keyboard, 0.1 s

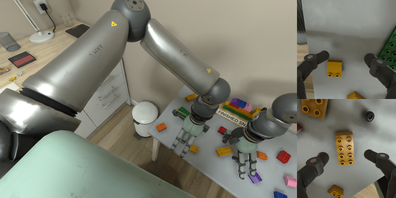R 354 573 162, 1 100 -3, 19 -3 -98, 54, tips 0 -37 145, 23 103 129, 0 35 147, -23 103 129. L 180 571 228, -1 100 -2, 59 2 81, 54, tips 0 37 145, 23 -103 129, 0 -34 146, -23 -103 129. Base. Camera 626, 0 80 61, 100 0 0

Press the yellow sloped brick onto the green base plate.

L> d1 r1 s2
